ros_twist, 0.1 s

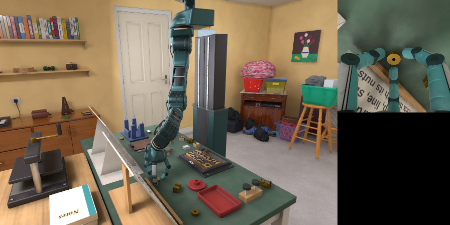R 393 303 19, 0 0 -100, -46 89 0, 37, tips 0 -27 153, 24 14 153, -23 14 153. Base. Camera 695 1041 526, -43 -86 -26, -89 45 -3

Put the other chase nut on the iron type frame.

twist: {linear: {x: 0.000, y: 0.000, z: 0.000}, angular: {x: 0.00, y: 0.00, z: 0.00}}
gripper: {position: 0.037}
thumb: {thumb_x: 0.000, thumb_y: 0.015, thumb_z: 0.000}
index: {index_x: -0.021, index_y: -0.010, index_z: 0.000}
middle: {middle_x: 0.016, middle_y: -0.005, middle_z: 0.000}
cmd_vel: {linear: {x: 0.000, y: 0.000}, angular: {z: 0.00}}
